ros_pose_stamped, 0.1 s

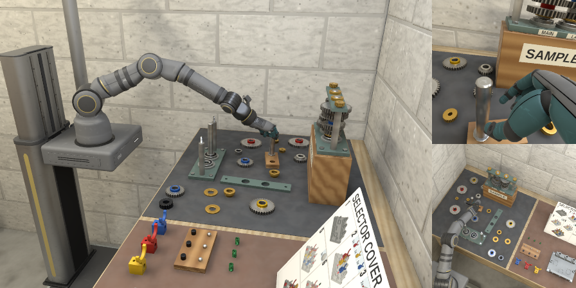R 718 145 929, 23 53 -82, 92 -40 -1, 21, tips 12 16 105, 13 63 106, 5 37 63. Base. Camera 778 -1159 1478, -19 89 -41, 98 20 0
pose: {position: {x: 0.7179, y: 0.1453, z: 0.9287}, orientation: {x: -0.799, y: -0.520, z: -0.251, w: 0.168}}
gripper: {position: 0.0214}
thumb: {thumb_x: 0.0123, thumb_y: 0.0157, thumb_z: 0.1045}
index: {index_x: 0.0128, index_y: 0.0625, index_z: 0.1058}
middle: {middle_x: 0.0055, middle_y: 0.0368, middle_z: 0.0625}
base: {forward: 0.0000, left: 0.0000, turn_left: 0.000}

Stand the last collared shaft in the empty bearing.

pose: {position: {x: 0.7243, y: 0.1606, z: 0.9180}, orientation: {x: -0.799, y: -0.520, z: -0.252, w: 0.166}}
gripper: {position: 0.0212}
thumb: {thumb_x: 0.0125, thumb_y: 0.0151, thumb_z: 0.1045}
middle: {middle_x: 0.0055, middle_y: 0.0368, middle_z: 0.0627}
